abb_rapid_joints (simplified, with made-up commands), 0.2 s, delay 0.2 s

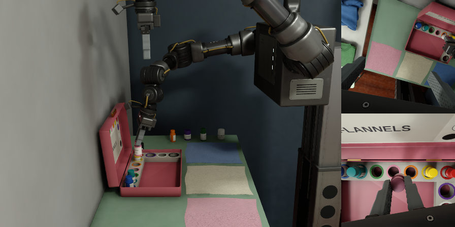R joints 82 7 -99 71 -66 -20 144, 642 -60 145, 33 5 -94, 13 -99 0, 23. L joints 139 7 -142 64 -81 61 128, 587 237 557, 0 0 -100, 0 -100 0, 110. Torso joints 879. Camera 575 1427 723, -5 -95 -30, -100 6 -2
T_ROB_R: MoveAbsJ [82.2,7.3,-99.1,70.7,-66.4,-20.1,143.8], v10, fine, tool0;
T_ROB_R: g_MoveTo 22.8;
T_ROB_L: MoveAbsJ [139.2,7.1,-141.6,64.1,-80.5,60.9,128.5], v10, fine, tool0;
T_ROB_L: g_MoveTo 110.0;
Set_torso [879.0];

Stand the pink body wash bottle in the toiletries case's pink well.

T_ROB_R: MoveAbsJ [80.5,2.5,-102.1,61.1,-61.2,-17.6,139.2], v200, fine, tool0;
T_ROB_R: g_MoveTo 20.2;
T_ROB_L: MoveAbsJ [139.3,6.9,-141.9,63.9,-80.6,61.2,128.2], v10, fine, tool0;
Set_torso [877.7];
